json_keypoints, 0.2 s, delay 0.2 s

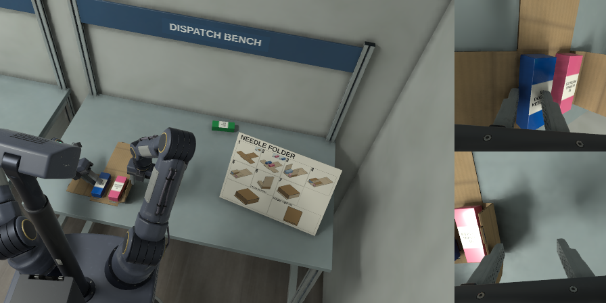R 418 -127 92, 1 6 -100, -16 -99 -6, 70. L 451 76 30, -10 -63 -77, -13 -76 64, 30. Base. Camera -514 -381 1462, 64 -4 -77, 3 -100 8
{"right": {"points": [417.6, -134.6, 212.2, 425.6, -82.8, 95.2, 411.3, -171.8, 89.7]}, "left": {"points": [463.4, 151.8, 122.1, 447.9, 56.8, 46.1, 454.2, 94.8, 13.9]}, "base": [0.0, 0.0, 0.000]}

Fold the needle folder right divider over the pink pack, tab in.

{"right": {"points": [425.9, -77.0, 202.2, 436.7, -11.3, 92.7, 422.7, -99.0, 75.9]}, "left": {"points": [462.4, 149.7, 117.9, 447.1, 55.9, 40.5, 453.3, 93.7, 9.3]}, "base": [-0.1, -0.1, 0.000]}
